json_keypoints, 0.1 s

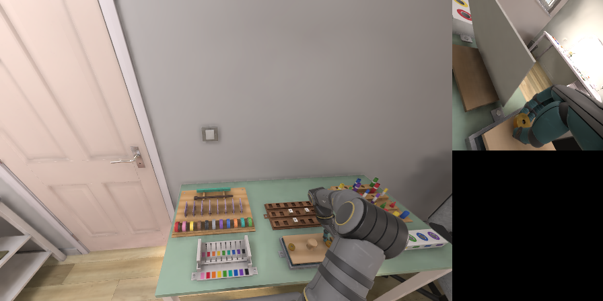R 314 -310 61, 0 0 -100, -92 -39 0, 19, tips 12 22 104, 18 54 105, 3 53 105. Base. Camera 29 150 724, 84 -8 -53, -9 -100 0
{"arm": {"points": [313.8, -309.2, 180.9, 331.7, -302.0, 60.9, 296.1, -317.3, 60.9], "thumb": [11.5, 22.4, 104.4], "index": [17.6, 54.2, 105.1], "middle": [2.9, 53.3, 104.9]}, "base": [0.0, 0.0, 0.000]}

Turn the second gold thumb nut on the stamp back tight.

{"arm": {"points": [314.6, -309.3, 180.6, 326.6, -308.1, 60.7, 302.7, -311.4, 60.6], "thumb": [15.0, 44.3, 96.6], "index": [17.1, 40.8, 100.3], "middle": [3.5, 46.3, 102.0]}, "base": [0.0, 0.2, 0.000]}
